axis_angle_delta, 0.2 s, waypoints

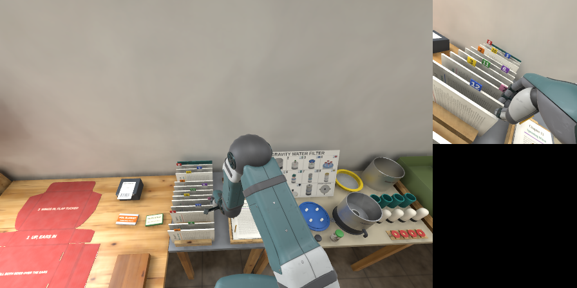R 474 269 154, -4 25 -97, 98 19 0, 11, tips 15 33 124, 21 58 125, 4 61 125. Base. Camera 19 185 1028, 71 11 -70, 15 -99 0

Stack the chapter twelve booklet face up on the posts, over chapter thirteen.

position: 0.1 0.1 -0.1; rotation: -0.40 0.78 -0.48 0.3; gripper: 1.1; thumb: 0.0 0.2 0.0; index: 0.0 0.1 0.1; middle: 0.0 -0.2 0.0
base: 0.0 0.0 0.0
